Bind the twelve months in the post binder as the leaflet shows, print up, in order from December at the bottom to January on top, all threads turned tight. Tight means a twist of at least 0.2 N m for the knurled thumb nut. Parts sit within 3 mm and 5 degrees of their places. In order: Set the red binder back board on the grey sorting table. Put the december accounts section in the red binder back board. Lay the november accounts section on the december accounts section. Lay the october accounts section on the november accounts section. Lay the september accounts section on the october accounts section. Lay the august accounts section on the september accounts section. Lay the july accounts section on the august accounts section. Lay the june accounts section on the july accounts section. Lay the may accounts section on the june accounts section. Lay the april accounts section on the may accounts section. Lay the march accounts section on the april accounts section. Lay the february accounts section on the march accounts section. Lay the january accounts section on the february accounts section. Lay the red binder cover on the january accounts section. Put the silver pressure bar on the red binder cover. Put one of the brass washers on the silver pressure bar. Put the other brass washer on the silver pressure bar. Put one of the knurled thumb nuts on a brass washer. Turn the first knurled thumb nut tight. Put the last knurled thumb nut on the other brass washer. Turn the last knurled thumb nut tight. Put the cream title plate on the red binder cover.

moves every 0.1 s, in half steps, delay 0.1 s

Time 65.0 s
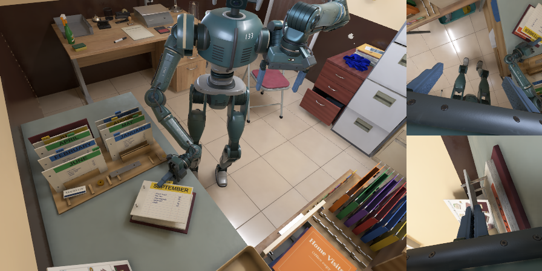C547 R472706368439509422514599500004e459663456 L568602401499600500400499496110e617562456

hold
R500500500500500500540
R500500500500500500540
R500498500500500500540
R502498499500500500540
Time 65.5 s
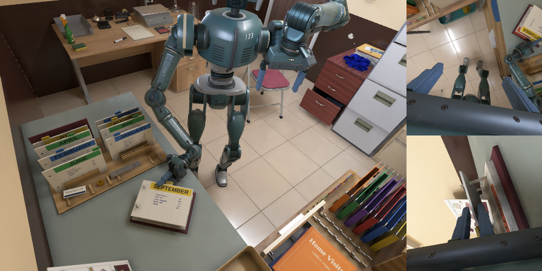C547 R472706368439509421514599500019e459664456 L568602401499600500400499496110e617562456

R500500500500502500536
hold
hold
hold
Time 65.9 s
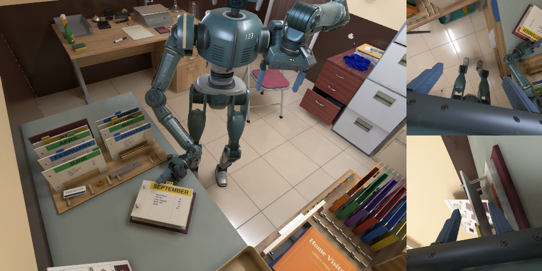C547 R472706368438509422514599500055e460664456 L568602401499600500400499496110e617562456

hold
hold
R513498509
R533496522
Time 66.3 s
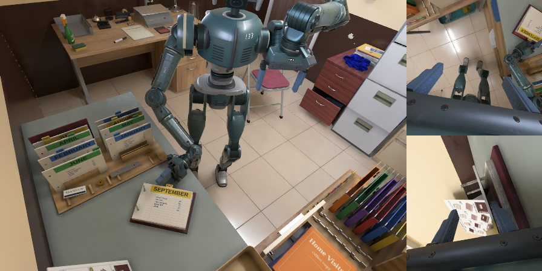C547 R472706368438509422514599500060e460664456 L568602401499600500400499496110e617562456

R554496535
R564494542
R550480536507496502500
R516458518521490507500
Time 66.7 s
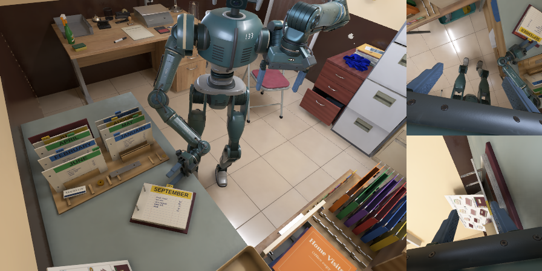C547 R484705376439510422514599501060e462666457 L568602401499600500400499496110e617562456

R474440511537484512460e414450497
R445430520548478515500e386428508
R424432532553476518500e372416526
R410438542553474518500e375408544
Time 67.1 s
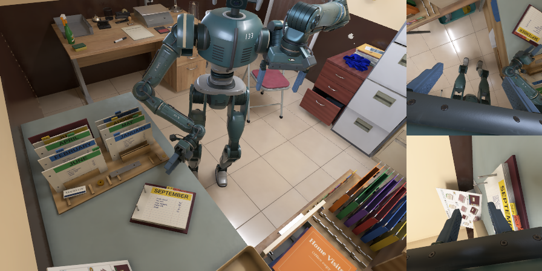C547 R478692380448527419503595530045e447657458 L568602401499600500400499496110e617562456

R401444553555474518500
R397450561553476518500
R394458567551476517500
R395464571550478515500
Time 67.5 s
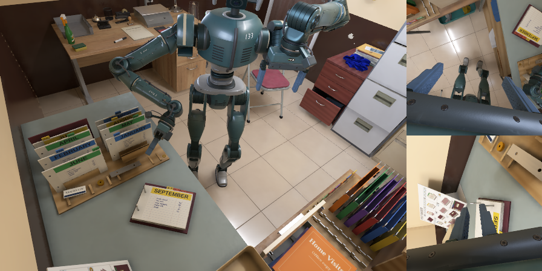C547 R457681392457551425482576563020e422637470 L568602401499600500400499496110e617562456

R395468578548478515500
R399472583546478516500
R402478588546480516500
R402482594548480515500
